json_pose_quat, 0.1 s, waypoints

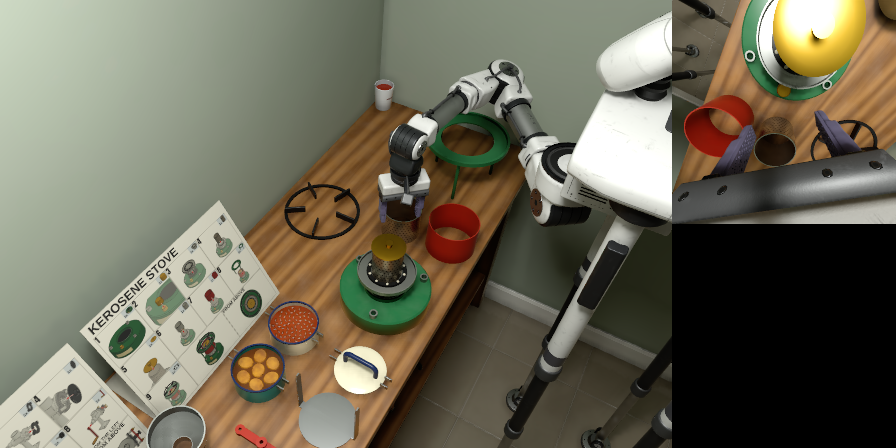R 566 96 1007, 0 0 -100, 72 69 1, 77. Base. Camera 179 1006 2042, 36 -57 -74, -85 -53 -1
{"arm": {"position": [0.566, 0.096, 1.007], "rotation": [0.002, 0.394, 0.919, 0.002], "gripper": 0.077}, "base": [0.000, 0.000, 0.000]}

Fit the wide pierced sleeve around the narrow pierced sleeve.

{"arm": {"position": [0.581, 0.031, 0.963], "rotation": [0.001, 0.267, 0.964, 0.003], "gripper": 0.110}}
